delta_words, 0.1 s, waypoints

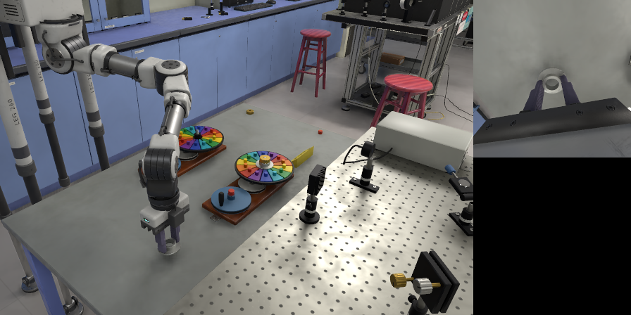R -151 647 665, 1 100 -1, 59 0 80, 33. Base. Camera 693, 1 52 85, 100 -2 0

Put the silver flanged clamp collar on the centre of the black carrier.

R right 10 up 22 away 90 tipaway 0 close 5 B500500500
